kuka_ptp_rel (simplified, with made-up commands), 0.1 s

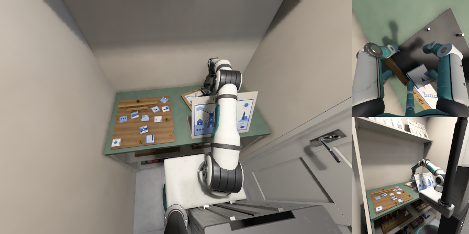R joints 16 61 55 -12 58 -118, 759 -240 58, 6 -19 -98, -29 93 -20, 95, tips 0 -56 147, 53 -17 146, 33 45 147, -33 45 147, -53 -17 146. Torso joints 644. Base. Head -8 56. Camera 14 176 778, 55 -8 -83, -13 -99 0

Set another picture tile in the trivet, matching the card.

PTP_REL {A1 0.00, A2 0.15, A3 -0.05, A4 -0.01, A5 -0.10, A6 0.02}
GRIP(80.5)
